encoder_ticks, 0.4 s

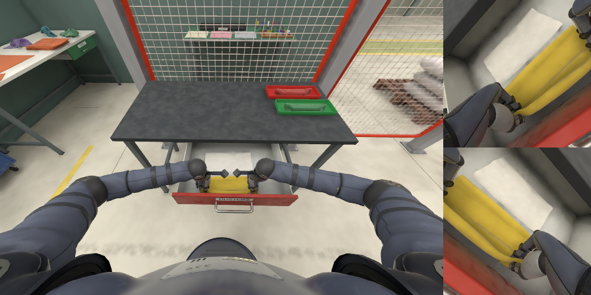R joints 46 41 -83 105 41 -73 64, 404 -143 747, -43 -4 -90, 90 8 -43, 0, tips 15 35 125, 22 50 126, 5 50 125, -13 48 122, -28 88 110. L joints 46 30 -83 102 38 -78 68, 404 74 747, -42 4 -91, -90 9 42, 0, tips 15 -34 125, 21 -50 125, 2 -49 126, -13 -47 122, -27 -49 110. Torso joints 726. Base. Head 0 52. Camera 125 0 1430, 62 0 -79, 0 -100 0
2568,2516,1106,3248,2515,1223,2779,0,15,35,125,22,50,126,5,50,125,-13,48,122,-28,88,110,2567,2395,1105,3207,2480,1163,2825,0,15,-34,125,21,-50,125,2,-49,126,-13,-47,122,-27,-49,110,726,0,0,2048,2048,2639

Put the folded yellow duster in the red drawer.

2568,2522,1109,3255,2508,1229,2782,38,15,18,124,21,73,126,4,75,125,-14,73,122,-27,76,109,2570,2395,1106,3212,2477,1160,2827,38,15,-18,124,21,-76,125,3,-71,124,-13,-70,122,-28,-76,109,726,0,0,2048,2048,2639
